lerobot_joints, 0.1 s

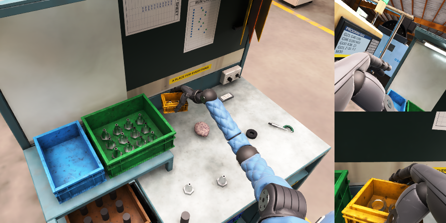R joints 11 54 39 69 39 -57 36, 435 -812 230, 57 7 -82, 32 -94 14, 95, tips 17 -9 122, 29 105 124, 6 99 125, -19 113 117. L joints 58 35 -13 132 66 -70 88, 422 93 568, 10 -96 -28, -97 -2 -26, 96, tips 17 13 122, 29 -106 124, 6 -107 125, -18 -107 121. Torso joints 508. Camera 296 141 1151, 13 -68 -72, -98 -22 4
{"right_j1.pos": 10.8, "right_j2.pos": 53.8, "right_j3.pos": 39.3, "right_j4.pos": 69.1, "right_j5.pos": 39.1, "right_j6.pos": -57.0, "right_j7.pos": 36.3, "right_grip.pos": 99, "right_thumb_x.pos": 16.9, "right_thumb_y.pos": -9.4, "right_thumb_z.pos": 122.4, "right_index_x.pos": 29.0, "right_index_y.pos": 105.2, "right_index_z.pos": 123.6, "right_middle_x.pos": 5.6, "right_middle_y.pos": 99.1, "right_middle_z.pos": 125.3, "right_ring_x.pos": -18.6, "right_ring_y.pos": 112.8, "right_ring_z.pos": 117.2, "left_j1.pos": 58.1, "left_j2.pos": 34.9, "left_j3.pos": -13.1, "left_j4.pos": 132.0, "left_j5.pos": 66.0, "left_j6.pos": -69.7, "left_j7.pos": 88.4, "left_grip.pos": 100, "left_thumb_x.pos": 16.8, "left_thumb_y.pos": 12.6, "left_thumb_z.pos": 122.0, "left_index_x.pos": 29.1, "left_index_y.pos": -105.9, "left_index_z.pos": 123.5, "left_middle_x.pos": 5.6, "left_middle_y.pos": -106.9, "left_middle_z.pos": 124.6, "left_ring_x.pos": -18.0, "left_ring_y.pos": -107.0, "left_ring_z.pos": 121.0, "t1.pos": 508.3}

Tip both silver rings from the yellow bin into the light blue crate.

{"right_j1.pos": 12.4, "right_j2.pos": 56.6, "right_j3.pos": 38.8, "right_j4.pos": 68.7, "right_j5.pos": 43.9, "right_j6.pos": -60.0, "right_j7.pos": 32.5, "right_grip.pos": 83, "right_thumb_x.pos": 15.9, "right_thumb_y.pos": 12.8, "right_thumb_z.pos": 125.4, "right_index_x.pos": 29.0, "right_index_y.pos": 89.2, "right_index_z.pos": 127.6, "right_middle_x.pos": 5.6, "right_middle_y.pos": 80.3, "right_middle_z.pos": 124.2, "right_ring_x.pos": -19.6, "right_ring_y.pos": 107.1, "right_ring_z.pos": 119.1, "left_j1.pos": 58.1, "left_j2.pos": 34.9, "left_j3.pos": -13.0, "left_j4.pos": 132.0, "left_j5.pos": 66.1, "left_j6.pos": -69.7, "left_j7.pos": 88.4, "left_grip.pos": 100, "left_thumb_x.pos": 16.8, "left_thumb_y.pos": 12.6, "left_thumb_z.pos": 122.0, "left_index_x.pos": 29.1, "left_index_y.pos": -105.9, "left_index_z.pos": 123.5, "left_middle_x.pos": 5.6, "left_middle_y.pos": -106.9, "left_middle_z.pos": 124.6, "left_ring_x.pos": -18.0, "left_ring_y.pos": -107.0, "left_ring_z.pos": 121.0, "t1.pos": 508.4}
